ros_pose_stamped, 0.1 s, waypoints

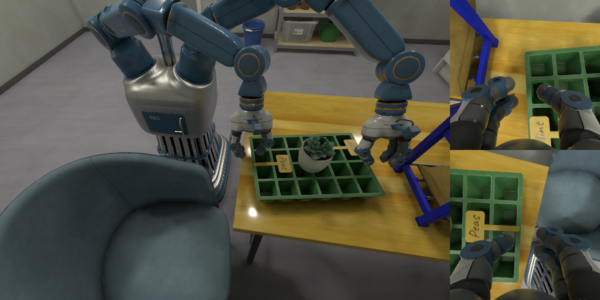R 412 374 852, 37 7 -93, 17 -98 0, 29, tips 0 -27 116, 15 24 117, -16 24 117. L 395 713 849, 51 13 -85, 17 -98 -5, 28, tips 0 28 115, 15 -23 117, -16 -21 116. Camera 768 371 1292, -61 -12 -78, -15 99 -3
right_pose: {position: {x: 0.4117, y: 0.3740, z: 0.8525}, orientation: {x: -0.977, y: -0.085, z: -0.192, w: 0.018}}
right_gripper: {position: 0.0287}
right_thumb: {thumb_x: 0.0000, thumb_y: -0.0270, thumb_z: 0.1162}
right_index: {index_x: 0.0150, index_y: 0.0244, index_z: 0.1169}
right_middle: {middle_x: -0.0156, middle_y: 0.0241, middle_z: 0.1172}
left_pose: {position: {x: 0.3954, y: 0.7132, z: 0.8493}, orientation: {x: -0.959, y: -0.076, z: -0.268, w: 0.049}}
left_gripper: {position: 0.0278}
left_thumb: {thumb_x: 0.0000, thumb_y: 0.0283, thumb_z: 0.1152}
left_index: {index_x: 0.0148, index_y: -0.0229, index_z: 0.1168}
left_middle: {middle_x: -0.0156, middle_y: -0.0214, middle_z: 0.1163}

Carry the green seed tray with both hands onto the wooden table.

right_pose: {position: {x: 0.4281, y: 0.3463, z: 0.8865}, orientation: {x: -0.978, y: -0.085, z: -0.192, w: 0.018}}
right_gripper: {position: 0.0556}
right_thumb: {thumb_x: 0.0000, thumb_y: -0.0404, thumb_z: 0.1152}
right_index: {index_x: 0.0150, index_y: 0.0387, index_z: 0.1169}
right_middle: {middle_x: -0.0156, middle_y: 0.0382, middle_z: 0.1172}
left_pose: {position: {x: 0.3917, y: 0.7106, z: 0.8913}, orientation: {x: -0.959, y: -0.076, z: -0.267, w: 0.049}}
left_gripper: {position: 0.0563}
left_thumb: {thumb_x: 0.0000, thumb_y: 0.0402, thumb_z: 0.1159}
left_index: {index_x: 0.0156, index_y: -0.0386, index_z: 0.1177}
left_middle: {middle_x: -0.0156, middle_y: -0.0378, middle_z: 0.1179}
